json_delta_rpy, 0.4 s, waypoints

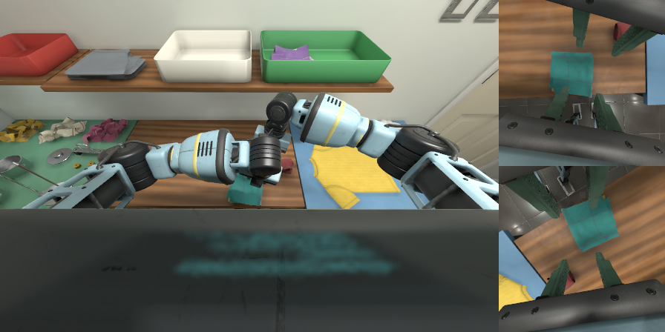R 458 -58 952, -8 14 -99, 28 95 12, 47. L 375 -26 953, 31 4 -95, -27 -95 -13, 44. Base. Head 0 54. Camera 82 0 1433, 58 0 -81, 0 -100 0

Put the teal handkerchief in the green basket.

{"right": {"position": {"x": -2.5, "y": 23.2, "z": -109.3}, "rotation": {"roll": -4.7, "pitch": 1.5, "yaw": 16.1}}, "left": {"position": {"x": -0.7, "y": -11.8, "z": -107.3}, "rotation": {"roll": -4.6, "pitch": 1.5, "yaw": 15.9}, "grip": 0.43}, "base": {"forward": 0.2, "left": -0.1, "turn_left": 0.0}}
